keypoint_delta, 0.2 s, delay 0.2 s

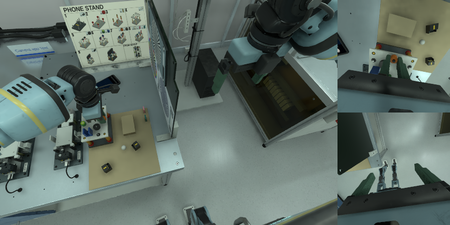R 188 307 267, 0 100 0, 95 0 30, 110. L -235 544 282, 0 100 -1, 25 0 -97, 19. Base. Camera 655, 3 87 50, 100 -4 0

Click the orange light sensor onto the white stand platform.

R500500500 L499512500498501509502500493 B500500500
